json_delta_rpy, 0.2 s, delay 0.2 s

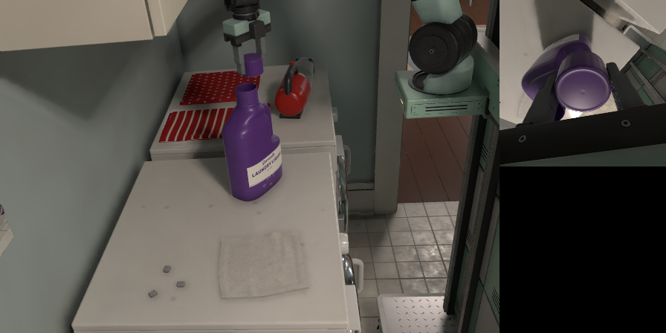R 670 -138 304, 1 -1 -100, -70 -72 0, 56. Camera 537 1029 779, 12 -83 -55, -99 -7 -11

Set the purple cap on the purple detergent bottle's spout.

{"arm": {"position": {"x": 5.8, "y": 28.5, "z": -1.0}, "rotation": {"roll": -0.4, "pitch": 0.3, "yaw": 6.6}, "grip": 0.42}}
